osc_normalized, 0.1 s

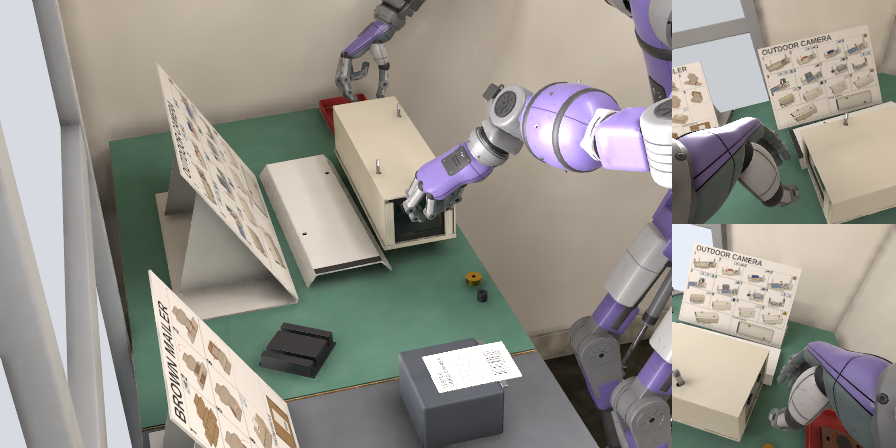R 460 -355 81, 2 35 -94, 99 -10 -1, 36, tips 16 22 124, 24 74 126, 6 73 125, -10 41 66. L 470 94 87, 3 -36 -93, -99 -10 1, 35, tips 16 -22 124, 24 -72 125, 6 -72 125, -10 -40 67. Base. Camera 900 1457 959, -17 -83 -53, -97 23 -6

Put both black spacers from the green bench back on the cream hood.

[-0.071, -0.069, -0.098, -0.129, 0.003, 0.036, 0.60, 0.009, 0.096, -0.024, 0.000, -0.054, -0.006, 0.001, -0.048, -0.008, 0.000, -0.001, -0.009, -0.069, 0.128, -0.042, 0.098, -0.010, -0.030, 0.33, -0.009, 0.047, 0.013, 0.007, -0.007, 0.006, 0.000, -0.001, 0.006, 0.000, 0.000, 0.006, 0.000, 0.000, 0.000]
